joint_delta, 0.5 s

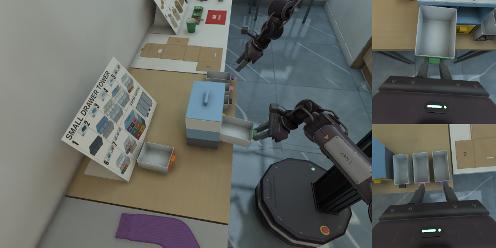R joints 90 66 -124 110 -32 -29 -58, 508 -300 148, 50 0 -87, 0 -100 0, 48. L joints 33 40 -87 112 5 -69 -101, 422 53 98, 60 -6 -80, -10 -100 0, 27. Torso joints 860. Base. Camera 584 577 812, 13 -59 -79, -98 -17 -4

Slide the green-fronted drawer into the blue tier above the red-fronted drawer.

R500499500500499499501500 L455475594481426484512473 B500500500
